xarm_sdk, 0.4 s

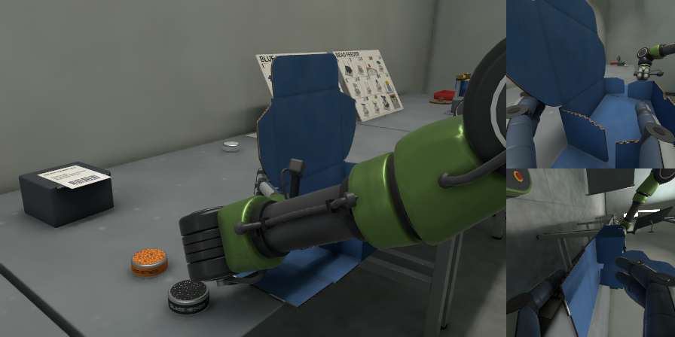R 482 -299 20, 12 95 -27, 3 27 96, 70, tips 0 -44 146, 12 43 147, -12 43 147. L 577 38 84, 42 -91 1, -90 -42 -13, 126, tips 0 75 146, 12 -73 147, -12 -74 146. Base. Camera 238 573 317, 61 -73 -30, -77 -64 1
right.set_servo_cartesian([482.1, -298.7, 20.4, 105.8, 0.2, 172.8])
right.set_gripper_position(470)
right.move_thumb(0.0, -44.1, 145.7)
right.move_index(11.5, 42.8, 146.8)
right.move_middle(-11.5, 42.8, 146.5)
left.set_servo_cartesian([577.3, 37.5, 83.9, -86.5, -82.3, -158.6])
left.set_gripper_position(850)
left.move_thumb(0.0, 75.1, 146.0)
left.move_index(11.5, -72.7, 146.8)
left.move_middle(-11.5, -73.7, 146.5)
base.move(0.0, 0.0, 0.0)

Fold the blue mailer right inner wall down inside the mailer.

right.set_servo_cartesian([483.3, -297.7, 19.6, 105.8, 0.2, 172.8])
right.set_gripper_position(472)
right.move_thumb(0.0, -44.6, 145.6)
right.move_index(11.5, 42.3, 146.8)
right.move_middle(-11.5, 43.8, 146.5)
left.set_servo_cartesian([576.3, 36.2, 78.1, -79.1, -79.5, -165.7])
left.move_thumb(0.0, 74.3, 145.8)
left.move_index(11.5, -73.2, 146.8)
left.move_middle(-11.5, -73.4, 146.9)
base.move(-0.1, 0.0, 0.0)
